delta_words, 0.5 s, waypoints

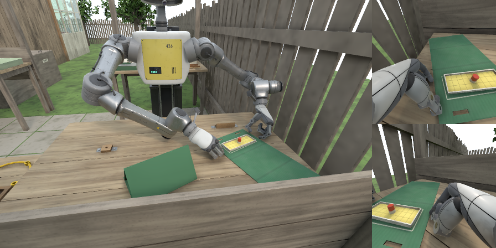R 150 459 556, 64 76 10, 41 -23 -88, 0, tips 22 48 87, 19 52 135, 7 47 80, -11 44 71. L 337 463 693, -43 89 -18, -65 -16 74, 25, tips 15 -22 122, 17 -79 124, 7 -47 80, -11 -44 71. Base. Camera 471, 0 50 86, 100 -1 0

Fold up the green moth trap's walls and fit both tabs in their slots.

R right 3 up 8 near 1 ccw 4t500500500i500500500m500500500r500500500 L left 1 up 9 away 12 ccw 3 tipleft 1 close 1t500500500i500501501m500500500r500500500 B500500500
